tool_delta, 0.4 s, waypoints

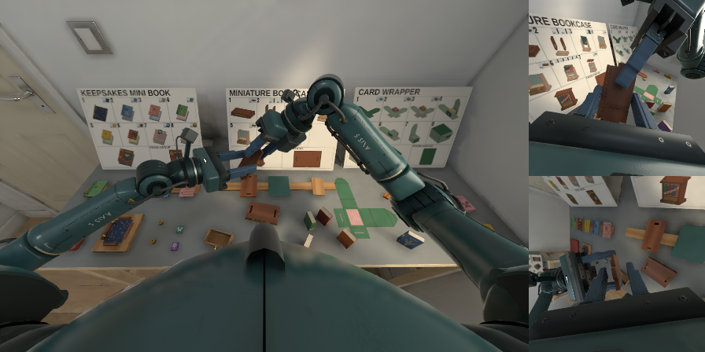R -22 309 338, -65 76 6, 71 58 39, 34. L -48 328 328, 84 25 49, 50 0 -86, 52. Base. Head 0 50. Camera 539, 0 76 65, 100 0 0

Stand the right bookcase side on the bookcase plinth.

R500499499501501500466 L500500500500500500497 B500500500
